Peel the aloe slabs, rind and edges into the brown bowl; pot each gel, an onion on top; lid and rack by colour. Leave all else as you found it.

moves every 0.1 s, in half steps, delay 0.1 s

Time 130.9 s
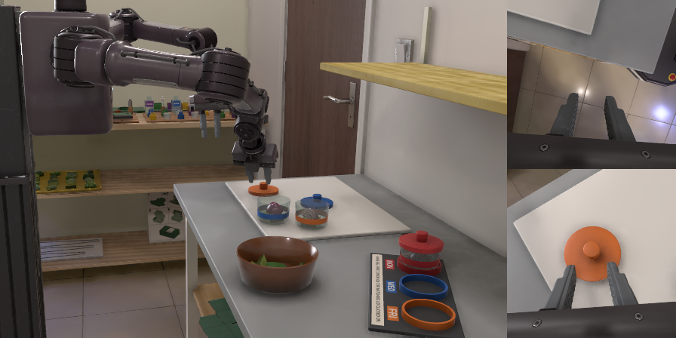C515 R506613639515582556597500474037e484532529 L469595693507598483409499458032e396514731

R499498494
R501498493
hold
hold
hold
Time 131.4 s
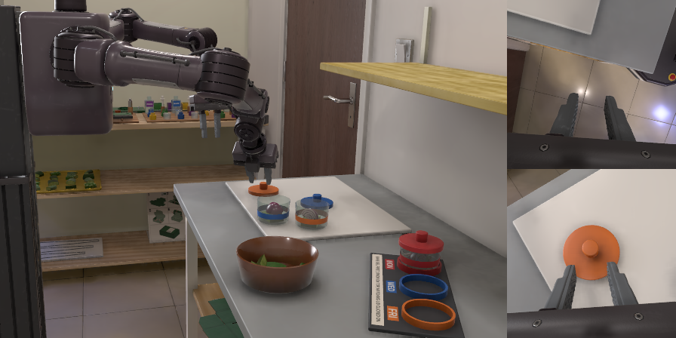C515 R507613638515582556597500474037e484532529 L469595693507598483409499458032e396514731

R501506506
R502512517
R505520527
R508522534500500500500
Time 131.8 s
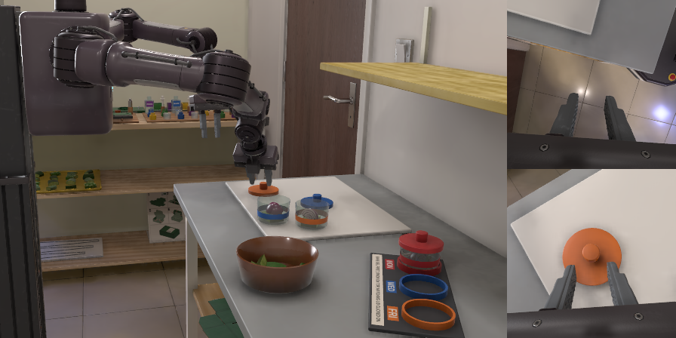C515 R508616642515582556597500474037e485534533 L469595693507598483409499458032e396514731

R506520529
R503512519500500500476
R501504506
R500500500
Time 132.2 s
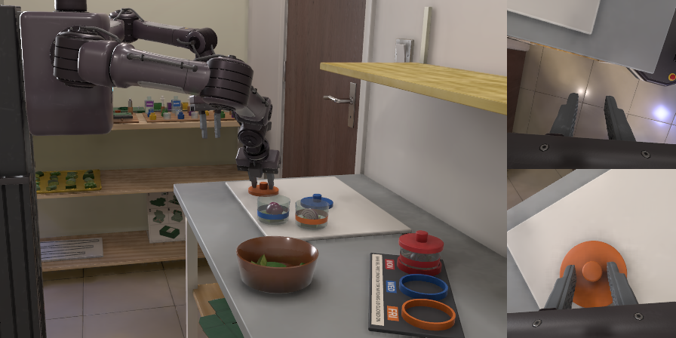C515 R509619647515582555597500474037e486536538 L469595693507598483409499458032e396514731

R499500498
hold
hold
hold
hold
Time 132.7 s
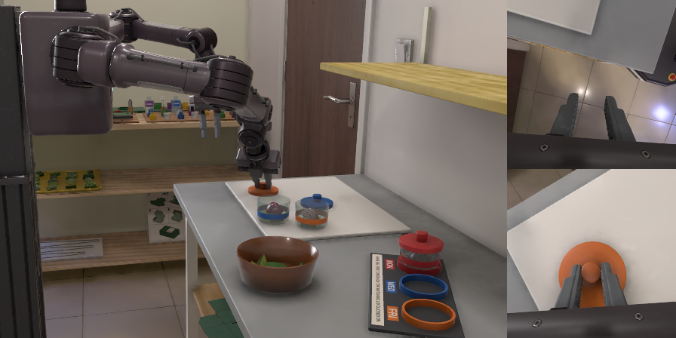C515 R509619647515582555597500474022e486536538 L469595693507598483409499458032e396514731

R498484496
R502466490
R512450462502500499500e496470462
R522442428504500500500e488466432
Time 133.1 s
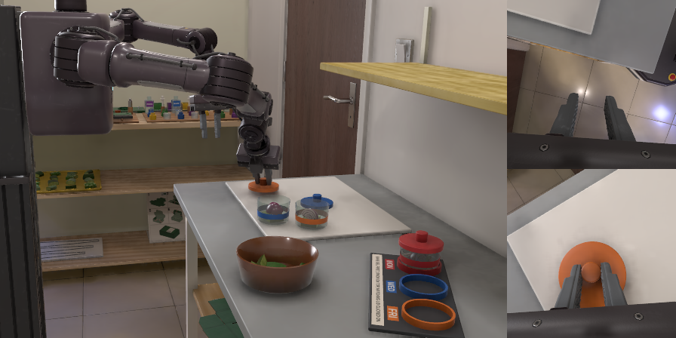C515 R510613643515582556597500474022e486532534 L469595693507598482409499458032e396514731

R529446402504500500500e476468409
R534456391506498499500e468478406
R535464388506498499500e457488407
R536470385505500497500e451490413
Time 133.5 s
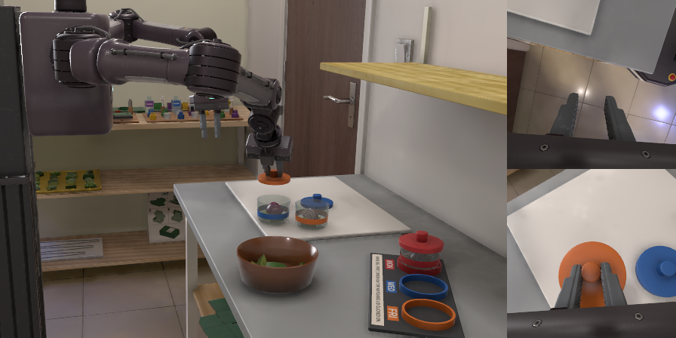C515 R518603620515579559597500475022e478527512 L469595692507598483409499458032e396514731

R536476385507500496500e447490419
R537480384508500498500
R537486384508500498500
R537492384510500497500
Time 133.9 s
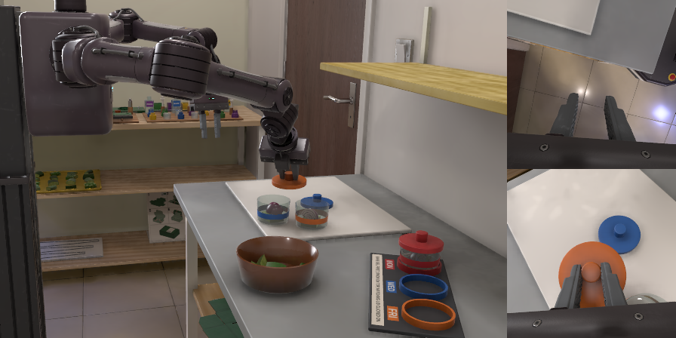C515 R525599598517576563597500474022e468526499 L469595692507598483409499458032e396514731

R535502392510500497500
R531508403510500497500
R523510430506500499500
R512508458504500500500
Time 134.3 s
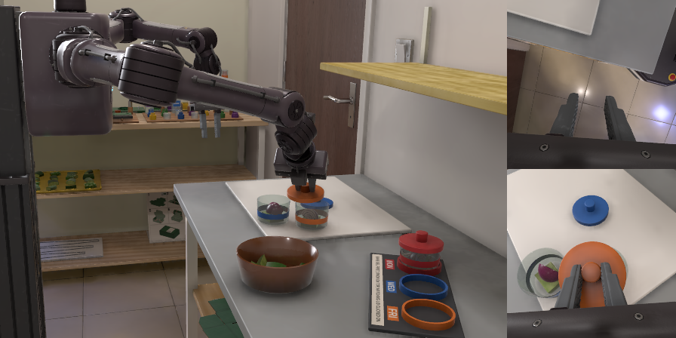C515 R533600574518570569597500475022e457528489 L469595692507598483409499458032e396514731

R504506482
hold
hold
hold
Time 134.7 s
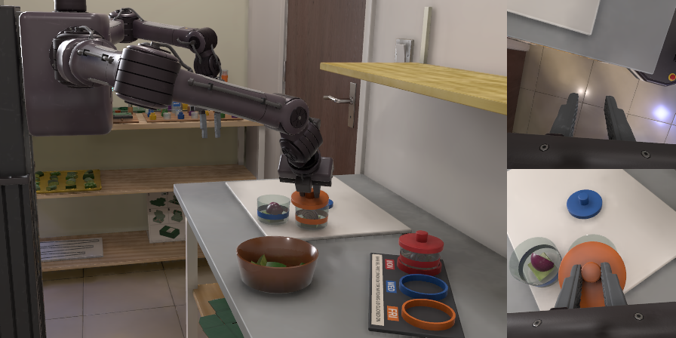C515 R534601572518570570597500475022e456528488 L469595692507598483409499458032e396514731

hold
hold
R496496502
R497496504
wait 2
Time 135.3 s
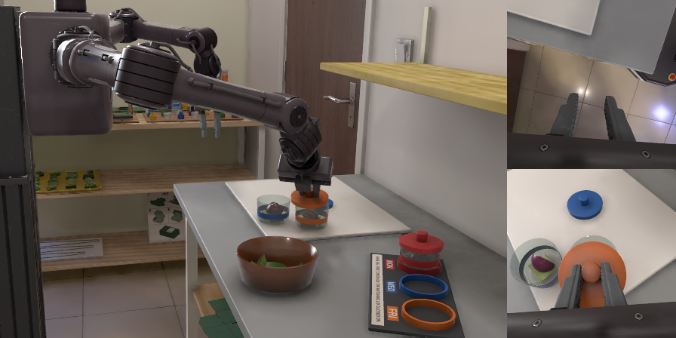C515 R534600572518570569597500475022e456528488 L469595692507598483409499458032e396514731

hold
R501502511
R503506523e521498514
R506508529500502500500e524496517
R505508527
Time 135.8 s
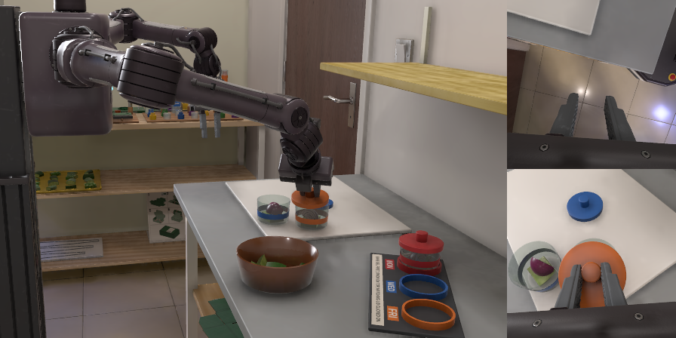C515 R534602575518570570597500475022e459528490 L469595692507598483409499458032e396514731

R501512515
R500512504
R498508505
R498502510
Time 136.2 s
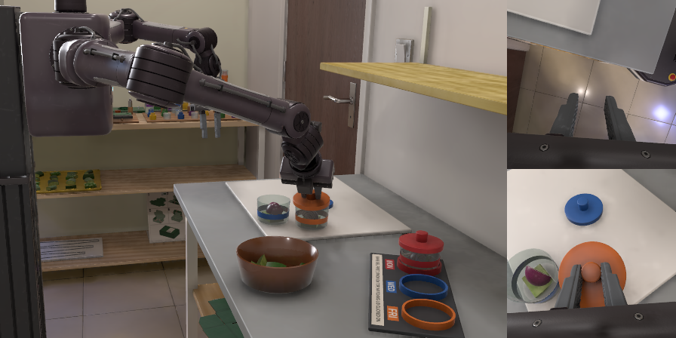C515 R535604578519570569596500474022e461528492 L469595692507598483409499458032e396514731

R501498511
R501498511
R500502509494500501500
R498504505487500502500
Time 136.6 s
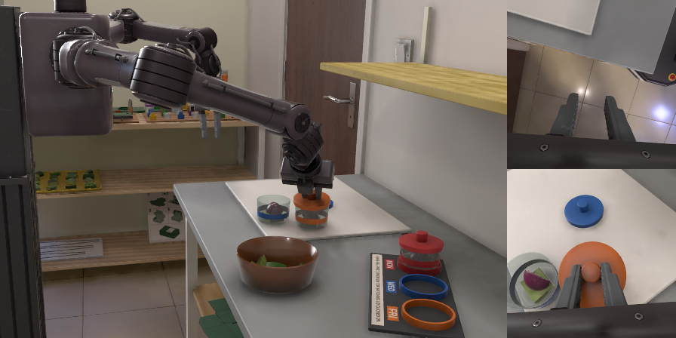C515 R536604581519570569597500474022e463528493 L469595692507598483409499458032e396514731

R500506504484500504500
R500506504484500504500
R500504504484500504500
R497504504487500505500
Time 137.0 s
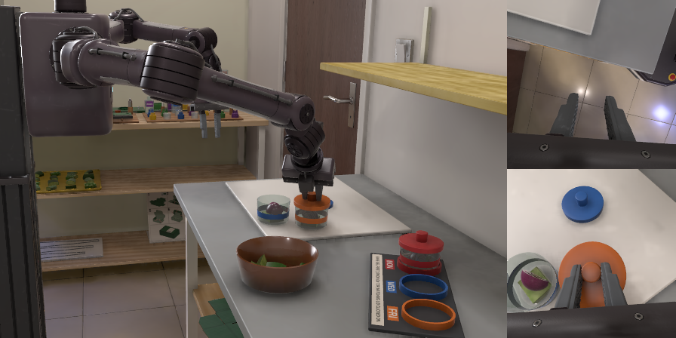C515 R536606582516578560597500474022e467526497 L469595692507598483409499458032e396514731

R498506501490500503500
R497508499
R497514499
R497522499
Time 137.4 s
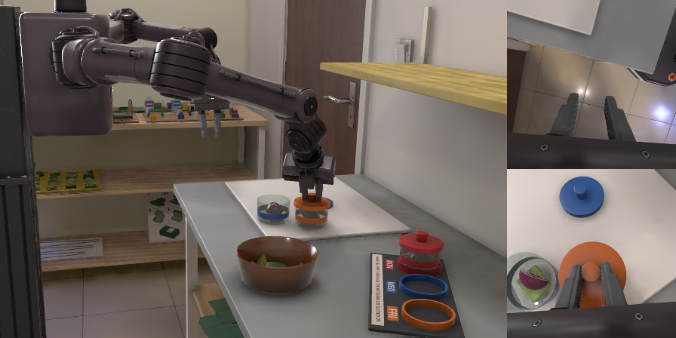C515 R536607582515582556597500474022e468526499 L469595692507598483409499458032e396514731

R496528497
R496534497
R496534497
R496532497
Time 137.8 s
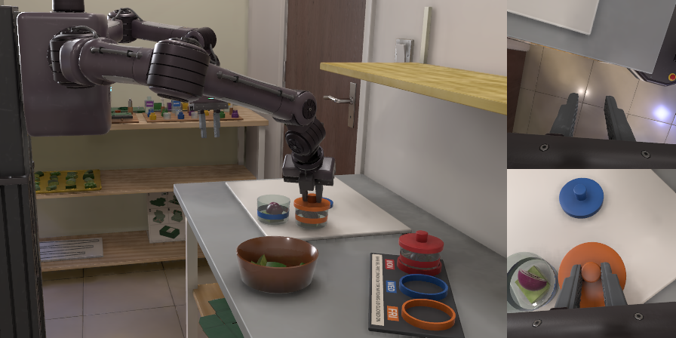C515 R536607582516580557597499474022e468527499 L469595692507598483409499458032e396514731

R496520497
R496504497
R496488497
R495476498
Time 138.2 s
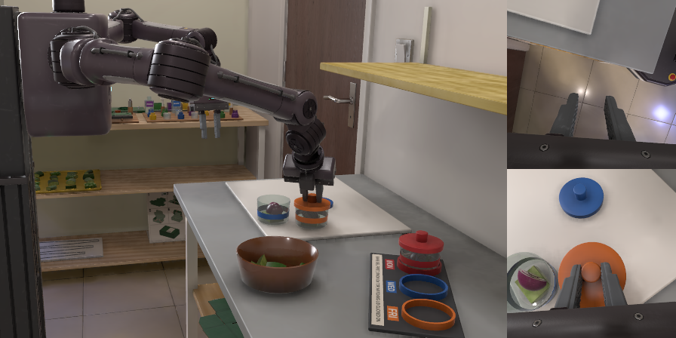C515 R537607582515581556597500474022e468526499 L469595693507598483409499458032e396514731

R496476500
R495488498
hold
hold
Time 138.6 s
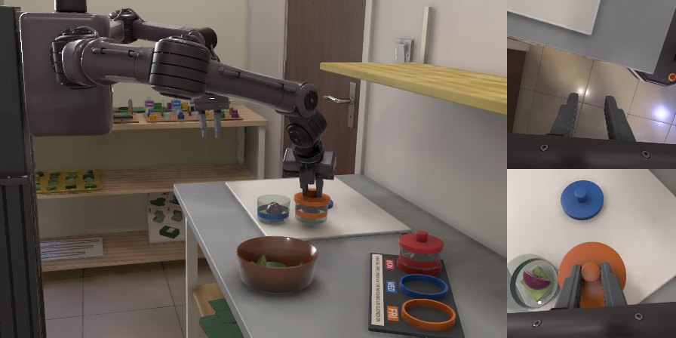C515 R536604582515582555597500474022e468525499 L469595692507598483409499458032e396514731

hold
hold
hold
R502494486498506501500
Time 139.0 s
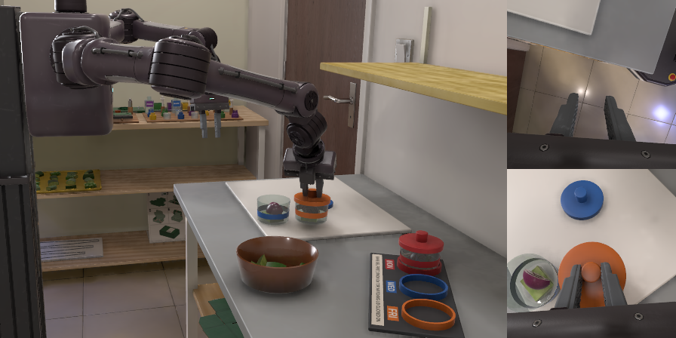C515 R536604582515582556597500474022e468525499 L469595692507598483409499458032e396514731

R510488466496512502500
R521484435496520505500e487490488
R531480408492530506500e484486481
R536480390492538506500e478490484
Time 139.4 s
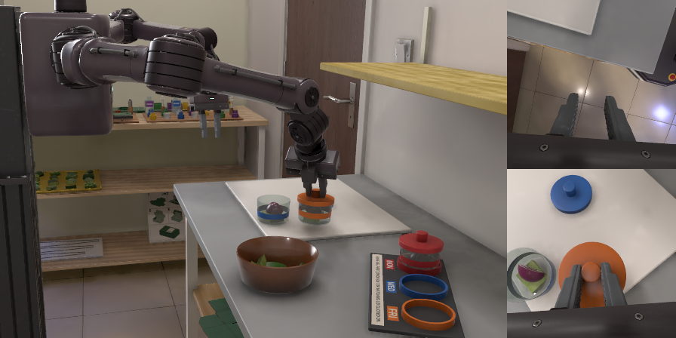C515 R539602575518583552594501465022e466524496 L469595693507598483409499458032e396514731

R539480383491540505500e480494483
R540484381493542504500e482496487
R541484382495542503500
R541488382494542501500
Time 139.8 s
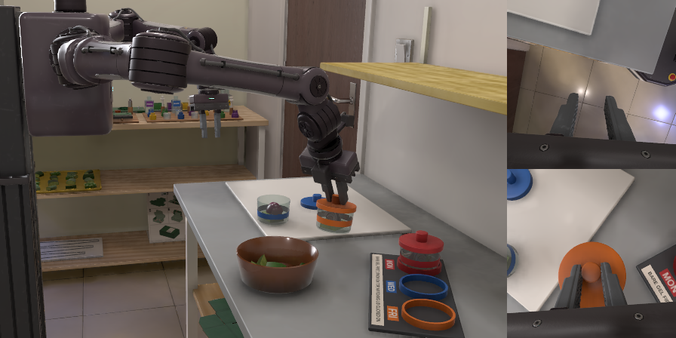C515 R549598546530587538576502436022e459522490 L469595692507598483409499458032e396514731

R541490382496542500500
R538496382497542499500
R538496382498542496500
R541500382499542494500e504500503
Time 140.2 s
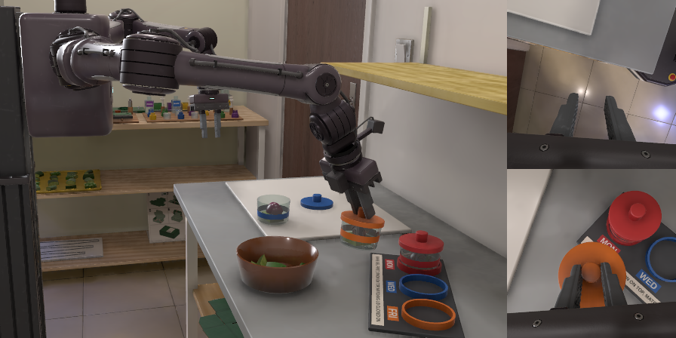C515 R558597519540588525552501415022e457523489 L469595692507598483409499458032e396514731

R541502382499542494500e511498508
R539506383500540491500
R540508385502538490500
R537512391502536490500
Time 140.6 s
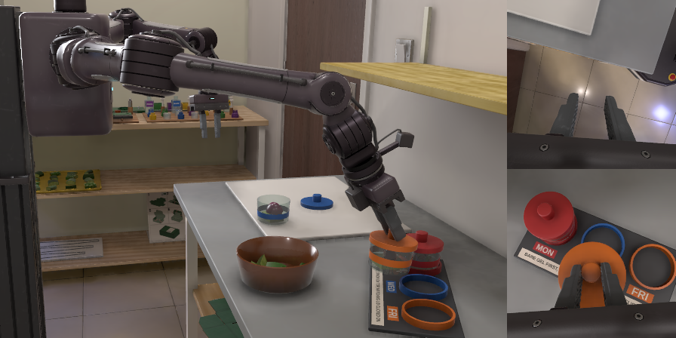C515 R567598496549586513527499404022e458524490 L469595692507598483409499458032e396514731

R534514404502534490500
R524512429500524491500
R513508460499514494500
R505502484
